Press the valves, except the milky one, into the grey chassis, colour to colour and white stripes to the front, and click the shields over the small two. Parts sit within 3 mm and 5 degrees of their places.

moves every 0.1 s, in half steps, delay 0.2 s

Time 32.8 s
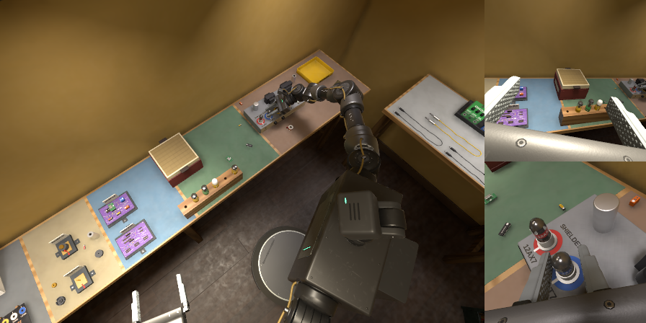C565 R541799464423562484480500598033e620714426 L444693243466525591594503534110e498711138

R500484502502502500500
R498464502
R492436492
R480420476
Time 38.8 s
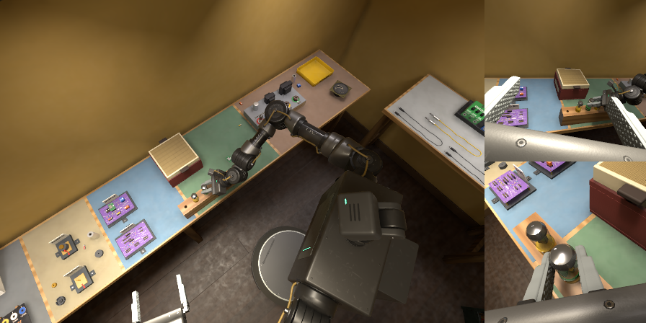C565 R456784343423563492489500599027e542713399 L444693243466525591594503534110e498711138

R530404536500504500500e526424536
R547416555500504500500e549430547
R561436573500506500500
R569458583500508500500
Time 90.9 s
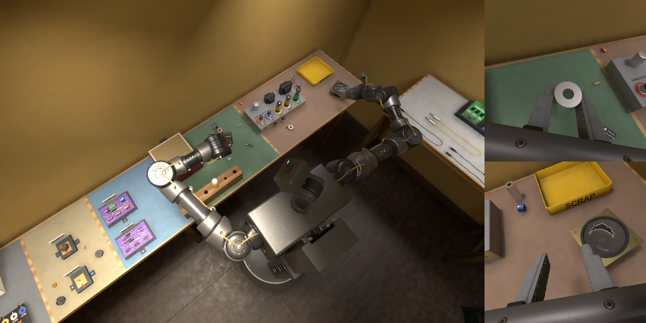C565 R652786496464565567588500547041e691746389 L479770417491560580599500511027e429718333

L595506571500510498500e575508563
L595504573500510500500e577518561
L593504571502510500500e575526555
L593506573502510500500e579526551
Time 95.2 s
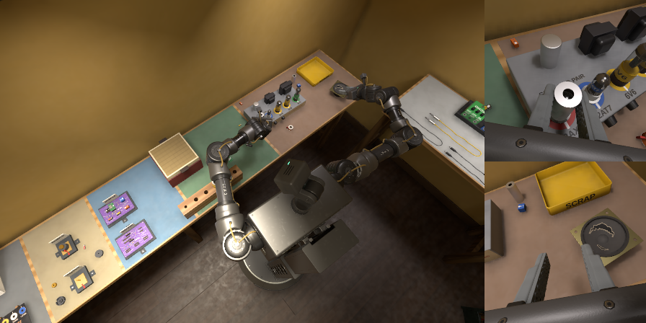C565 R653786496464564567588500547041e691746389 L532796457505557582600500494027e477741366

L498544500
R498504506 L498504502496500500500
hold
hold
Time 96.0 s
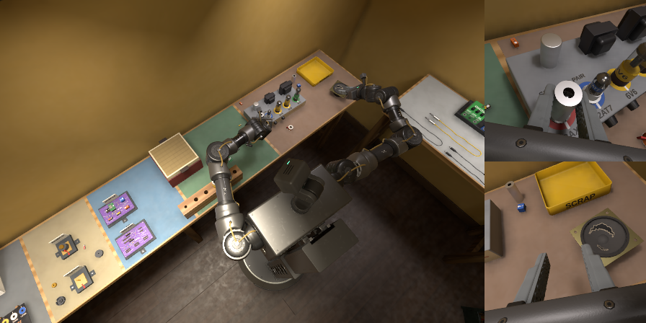C565 R653786496464565567588500547041e691746389 L532797457505557582600500494027e477741366

hold
hold
hold
L500500498
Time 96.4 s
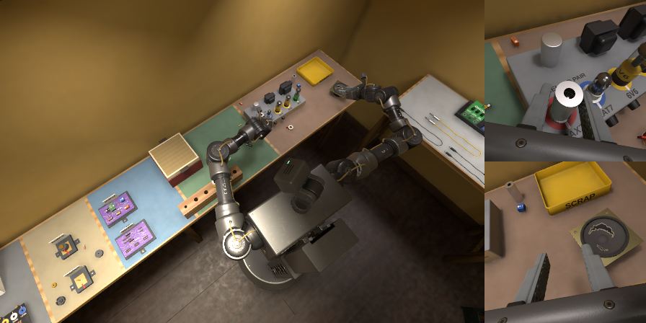C565 R653786496464565567588500547041e691746389 L532797458505559581600500494041e477741366

hold
hold
hold
R484502508 L500486490
R468506520 L498470480
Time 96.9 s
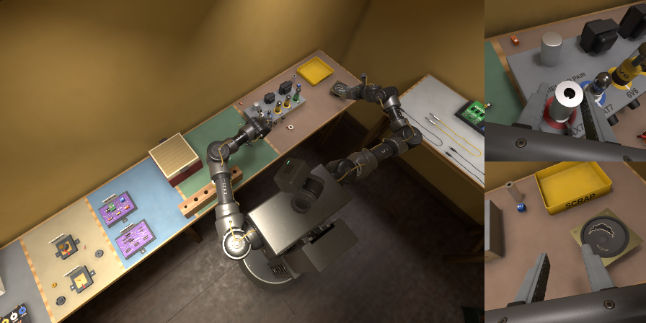C565 R653786496464565567588500547041e691746389 L532797457505559580600500494041e478741366

R444510535 L488452466
R427512547502502500500 L473442454
R413514553 L457436445498502500500
R407514557502502500500 L445436439
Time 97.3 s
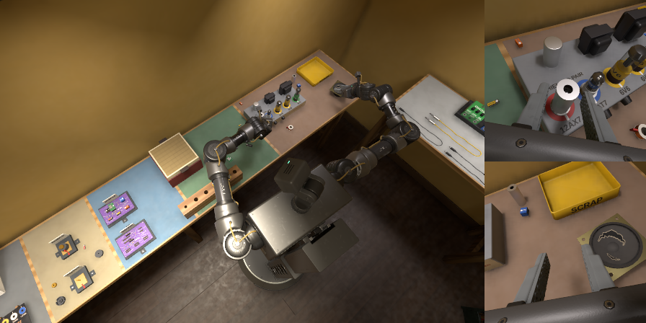C565 R645788501464565567588500547041e689744394 L531790453505559580600500494041e475737365

R405514559 L437440437496500500500
R407514557502502500500 L433444439496500500529
R409516559 L431444441494500500500
R409516559502502500500e423484569 L429446441
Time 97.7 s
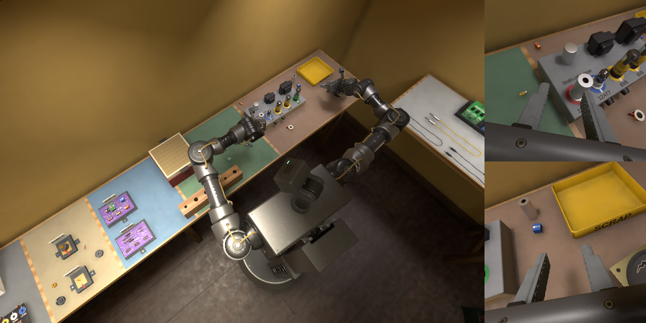C565 R626791513465564568589500546041e679739408 L520778440506561579600500493041e462729360

R407516559502502502500e419486565 L433448443496500502500
R409514555e417490559 L439454447496500502500
R421512549502502500500 L449462457
R435510543 L460470466496500500500
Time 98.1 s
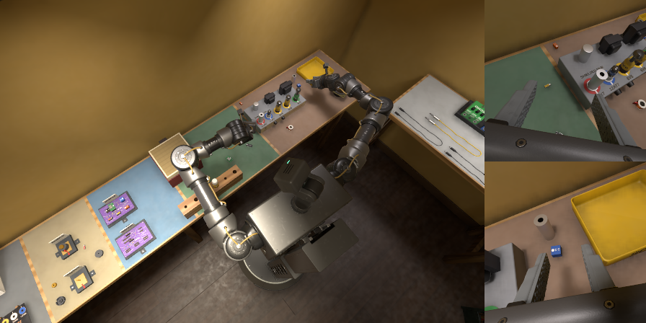C565 R607795525465563569589501545041e663736422 L507767429505562578600500493070e448720351

R452508533 L472478474
R468506520 L482484484
R484502510 L490492490
L496498496
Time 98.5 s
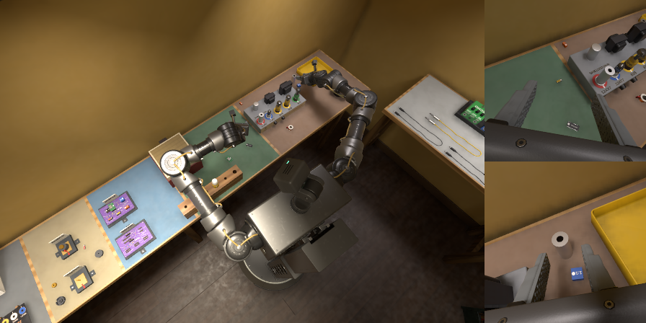C565 R595797533465563570590500544041e649736431 L499761422505564577600500493070e441715344

hold
hold
R496514506502500500500
R490530512
R486544520
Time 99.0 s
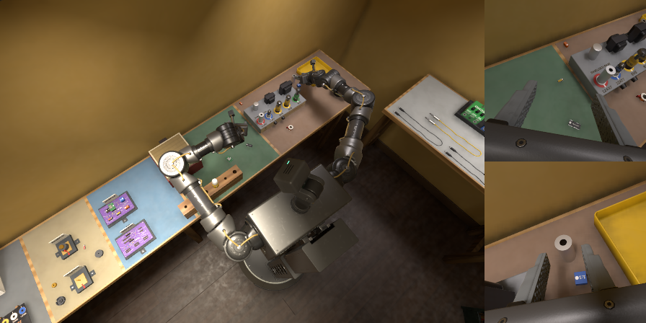C565 R594797534465563570590500544041e646737432 L498760422505564577600500493070e439715343

R484546524
R482544526
R484536524
R488526524
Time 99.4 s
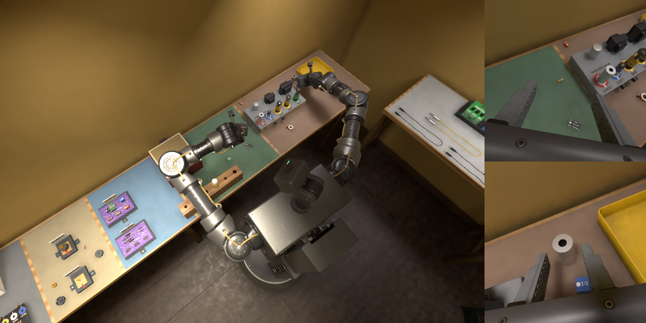C565 R591805538465562570590500545041e641741435 L498761422505564577600500493070e439715343

R490518520
R490512516
R494506512
hold
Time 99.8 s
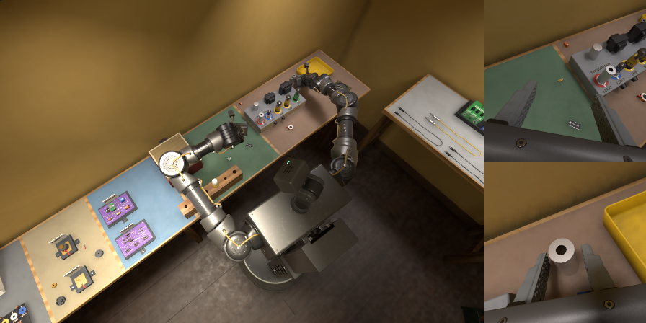C565 R589811543465562570590500545041e632746437 L498761422505564577600500493070e439715343

R498500500
hold
R500498500500500502460
hold
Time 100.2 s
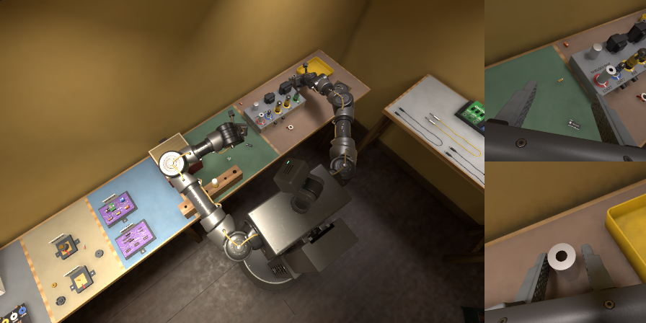C565 R588812544465562570590500544041e629748438 L498761422505564577600500493070e439715343

R500500500500500500500
hold
hold
hold
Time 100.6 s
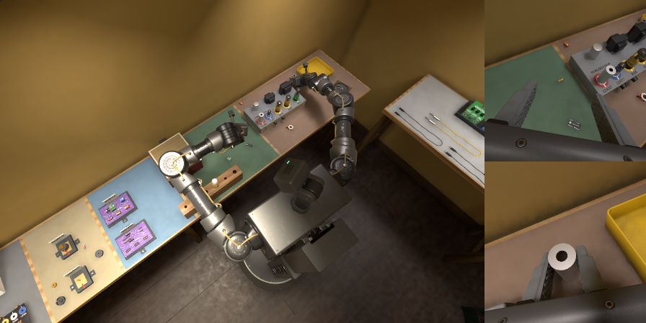C565 R588812544465562570590500544027e629748438 L498761422505564577600500493070e439715343

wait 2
R500482500
R500462500
R498434496
R494414492
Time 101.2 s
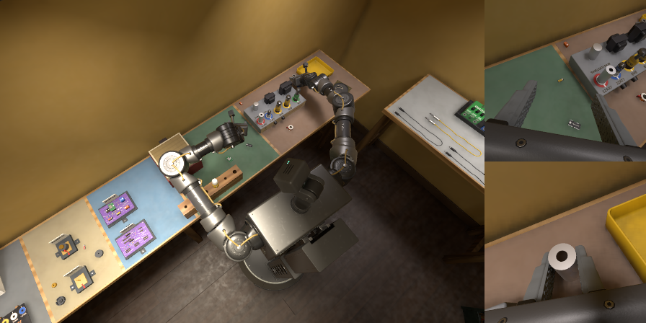C565 R588811544465562570590500545027e629747438 L498761422505564577600500493070e439715343

R490400486
R482396480500498500500
R470402466500496500500
R457416453500496500500e524444488
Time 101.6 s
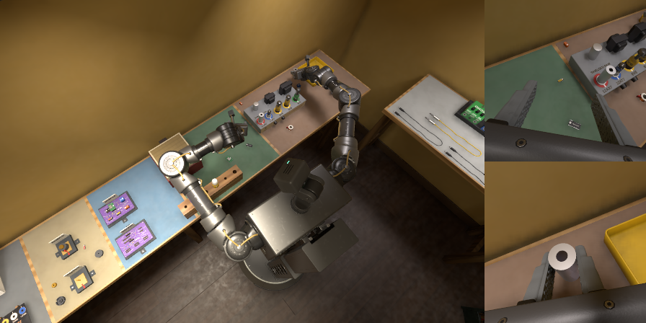C565 R587795543465562570590500544027e634738437 L498761422505564577600500493070e439715343

R443442437500494500500
R433468425500494500500
R429488417498492500500
R433496413498492500500
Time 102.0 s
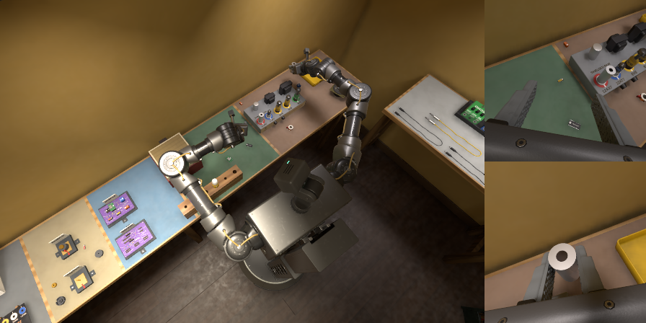C565 R579778534463562570588500547027e639727434 L498760422505564577600500493070e439715343

R439498409500492500500
R441500405500494500500
R445500403498494500500
R449500403498494500500e500486498
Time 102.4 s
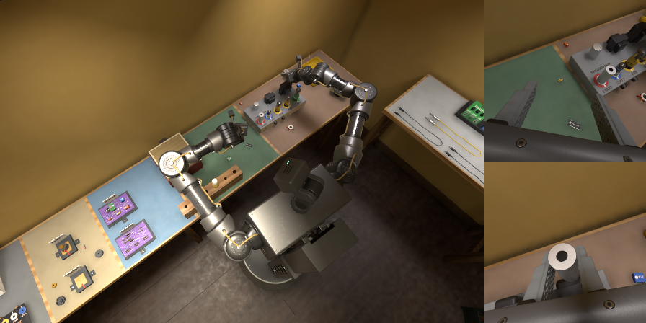C565 R565776517460562568586500551027e643725433 L498761422505564576600500493070e439715343

R453498401500494500500e498484498
R455500399500494500500e492484500
R459502398500494500500e484488504
R459502400498494500500e476482506
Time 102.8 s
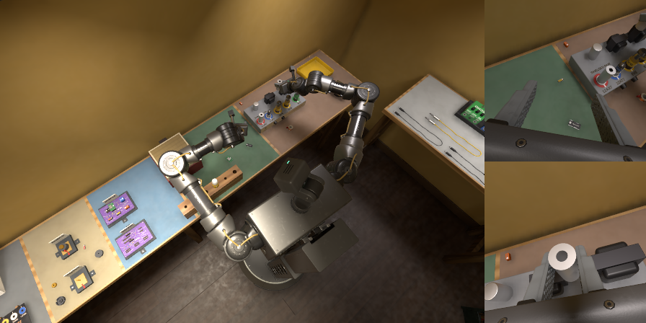C565 R555776497457562566584500554027e643723432 L498761422505564577600500493070e439714343

R463506408e470482508
R467508422500496500500e466482508
R473512436500496500500
R479516450
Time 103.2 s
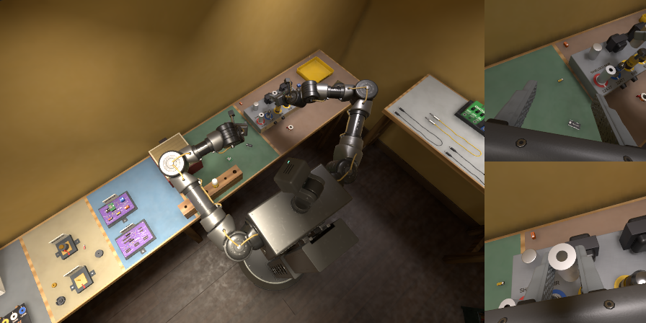C565 R547777477455562564582500557027e639720433 L498761422505564577600500493070e439714343

R488518470
R494518486
R498512496
hold
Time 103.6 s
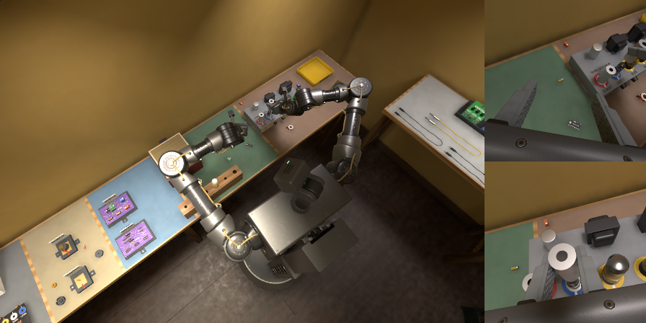C565 R542780466454562564581500559027e633718435 L498761422505564577600500493070e439714343

hold
hold
R500512500
R500526500
R500536500
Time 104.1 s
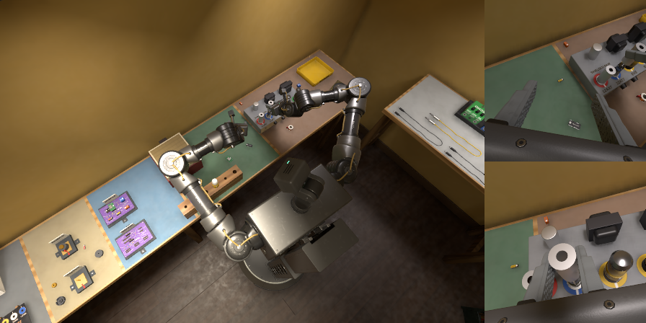C565 R542781466454562564581500559027e633719435 L498761422505564577600500493070e439714343

R502536500500498500500
R500534500
R500528498
R500524498
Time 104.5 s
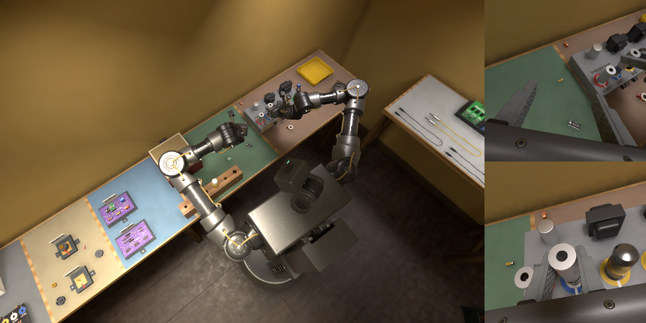C565 R542787466454562563581500559027e633724436 L498761422505564577600500493070e439714343

R500518500
R500514500
R500510500
hold
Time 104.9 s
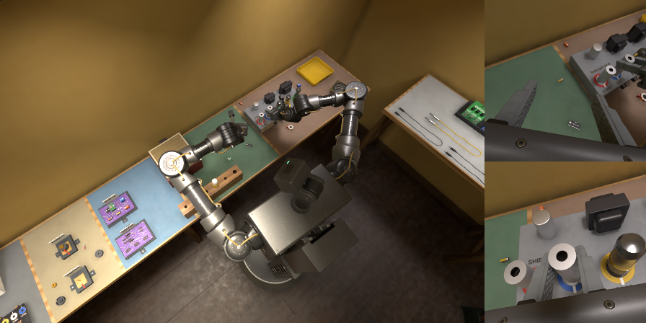C565 R542793466453562563580500559027e633728436 L498761422505564577600500493070e439714343

hold
hold
R500502500
R500508500
R500512500
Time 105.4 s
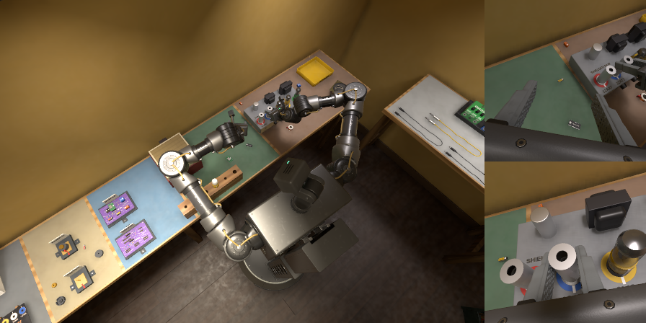C565 R542794466453562563580500559027e634729436 L498761422505564577600500493070e439714343

R500512500
R500510500
R500510500
R500512500
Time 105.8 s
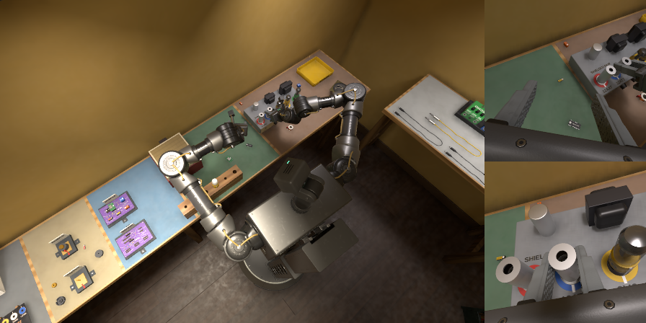C565 R542796466453562563580500559027e634730436 L498761422505564577600500493070e439714343

R500516500
R500520500
R500526500
R500530500e496508502
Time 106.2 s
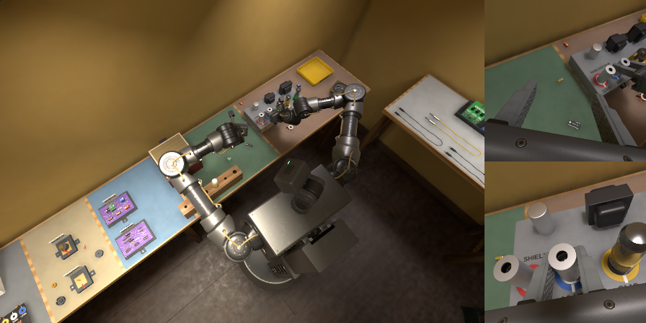C565 R542797466453561564581500559027e634731437 L498760421505564577600500493070e439714343

R500536500e494506502
R500540502e494510504
R502544500e498516502
R500504504498500498500
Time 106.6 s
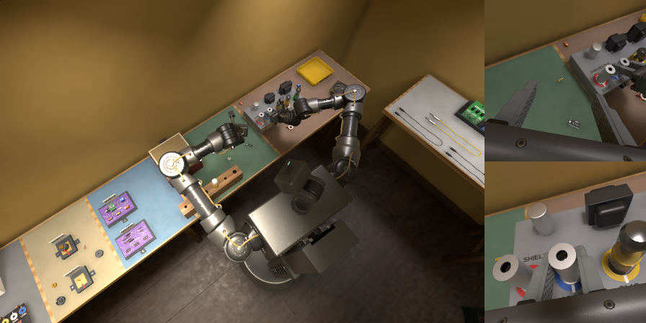C565 R542797466453560565581500559027e634731437 L498760421505564577600500493070e439715343

R500504502496500496500 L498506508
hold
hold
hold
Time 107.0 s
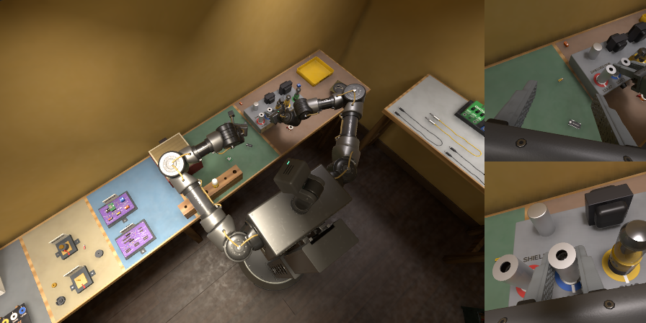C565 R542797466453559565581500559027e634731436 L498761422505564577600500493070e439715343

hold
R500504500496500496514
R502504500494500496500
hold
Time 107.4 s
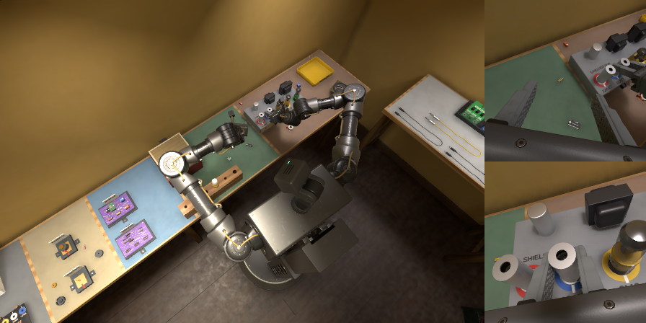C565 R542797466453560565581500559027e634731437 L498761421505564577600500493070e439715343

R500502500
hold
hold
R506484492
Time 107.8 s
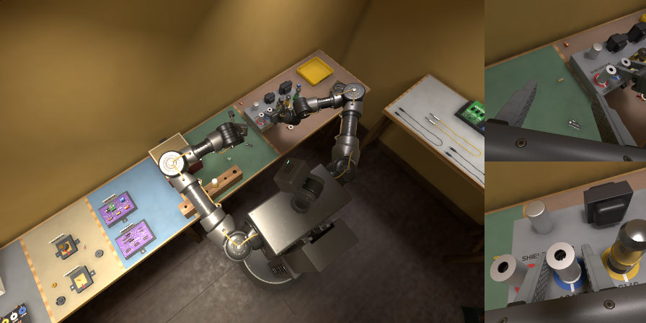C565 R542798466454562564581500559041e633730437 L498761422505564577600500493070e439715343

R512466482
R522442468
R530426458
R531416456
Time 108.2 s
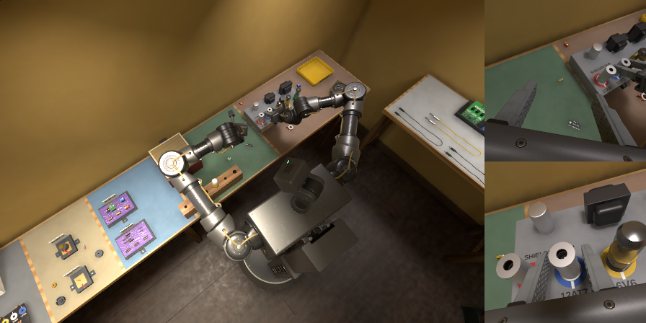C565 R543795464454562563581500559041e634728436 L498761422505564577600500493070e439715343

R532416458500500498529e514426478
R528426462e512432478
R524440470e512446480
R516460478500500500500e508464484
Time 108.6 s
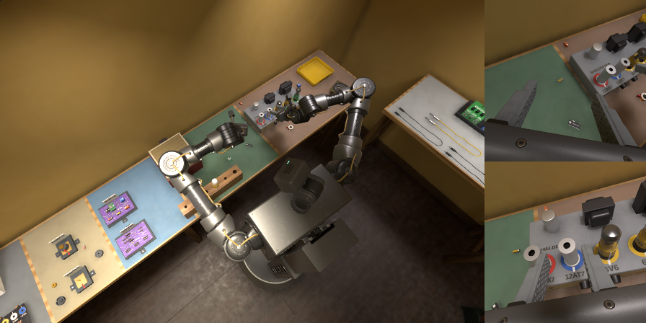C565 R549779456453562563581500559041e637716433 L498761422505564577600500493070e439715343

R510474486
R506488494
hold
hold
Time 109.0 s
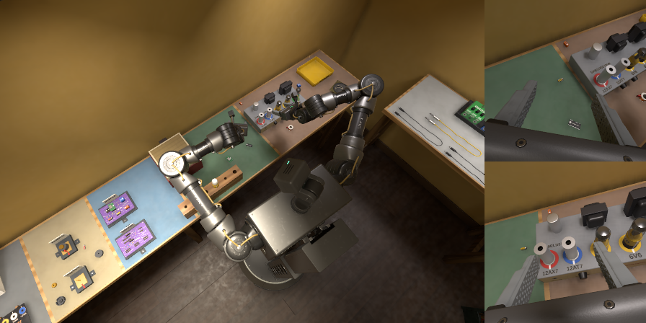C565 R553770451453562563580500559070e639708429 L498761421505564577600500493070e439715343

hold
hold
hold
hold
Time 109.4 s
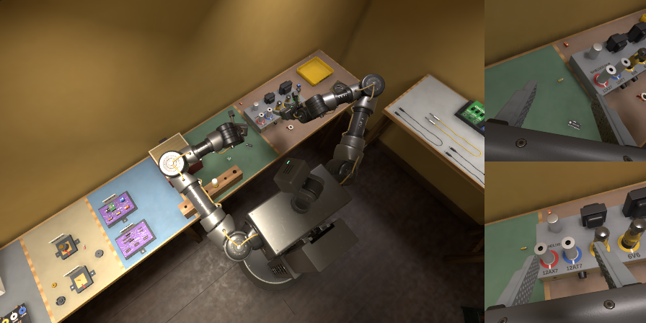C565 R553769451453562563580500559070e639707429 L498761422505564577600500493070e439715343

hold
hold
hold
hold
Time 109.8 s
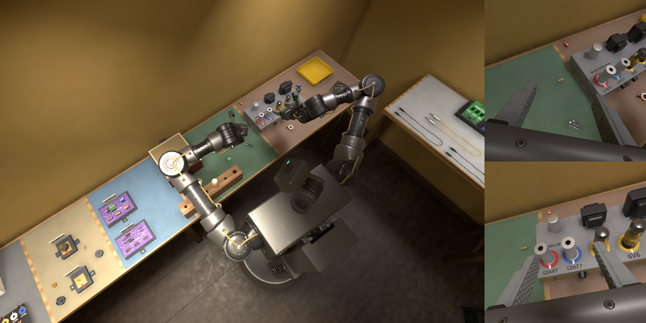C565 R553769451453562563581500559070e639707429 L498761422505564577600500493070e439715343

done
